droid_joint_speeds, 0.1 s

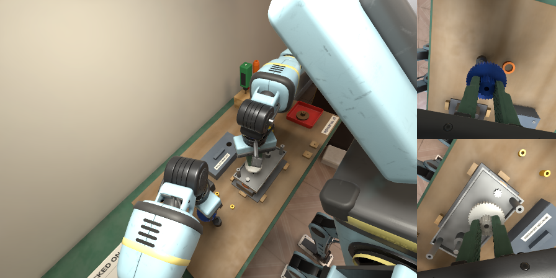R joints 122 8 -92 105 -84 86 -43, 383 41 156, 0 1 -100, 64 77 1, 17. L joints 121 60 -89 126 96 -93 -24, 402 256 170, 1 0 -100, 100 -1 1, 21. Torso joints 424. Base. Camera 210 320 706, 51 -37 -78, -74 -65 -17

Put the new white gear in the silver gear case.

[-0.01, -0.02, 0.00, 0.01, -0.01, -0.01, 0.03, 1.00, 0.00, 0.01, 0.00, 0.00, 0.00, 0.00, 0.00, 1.00, 0.000, 0.000, 0.000, 0.00]
